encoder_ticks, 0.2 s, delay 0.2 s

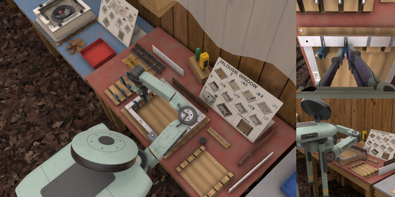R joints 6 106 -78 104 -71 98 11, 536 354 76, 0 0 -100, 100 0 0, 11. Torso joints 586. Base. Camera 117 -482 1520, 25 47 -85, 77 -63 -12
2116,3259,1163,3230,1240,3158,2172,11,586,0,0,2048

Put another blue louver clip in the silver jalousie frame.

2116,3259,1163,3231,1240,3157,2173,30,586,0,0,2048
